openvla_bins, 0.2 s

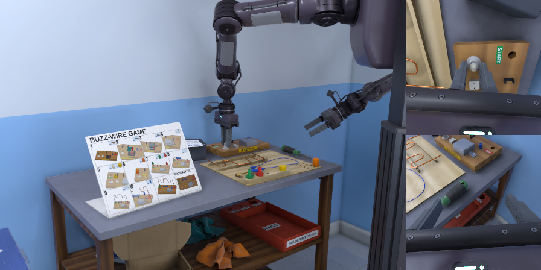R 439 -21 1690, -83 51 20, 9 -23 97, 110. L 93 30 1633, 0 97 23, -47 -20 86, 21. Base. Camera 459, 0 -97 -23

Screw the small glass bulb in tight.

128 128 128 128 128 128 255 128 128 128 128 128 128 20 128 128 128
